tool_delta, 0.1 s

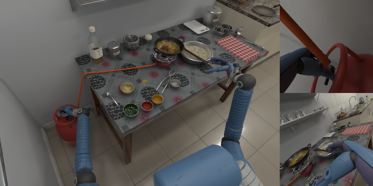R 465 676 796, -79 35 50, 54 2 84, 116, tips 15 -27 139, 23 111 142, 6 111 142, -11 112 137. L -532 1222 743, -51 86 1, 74 45 -50, 44, tips 13 -15 146, 25 -73 140, 6 -75 141, -11 -78 137. Camera 1633, 4 77 64, 100 -5 0

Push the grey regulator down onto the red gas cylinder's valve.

R501500501 L498498498503500498485t503468498i496523495m500515496r501505499
